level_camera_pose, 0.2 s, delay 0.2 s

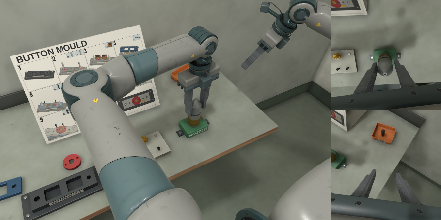R 304 583 805, -33 91 26, 62 0 79, 59. L 96 652 632, 1 100 0, 84 -1 54, 50. Base. Camera 761, -1 72 69, 100 1 0
R576646451467591526562500579059 L524663408501600500584499554050 B500500500

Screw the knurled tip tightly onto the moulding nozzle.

L524663408501600500492500600050
